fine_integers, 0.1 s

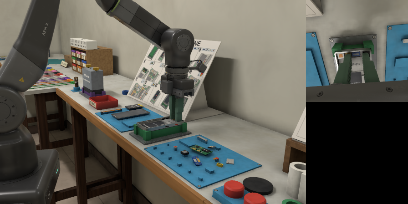R 535 71 48, 0 0 -100, 39 -92 0, 18. Camera 340 -779 333, 14 95 -27, 99 -14 0
53469,7053,4809,30772,6241,-62,1827

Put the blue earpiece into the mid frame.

53471,7057,4976,30771,6241,-77,27
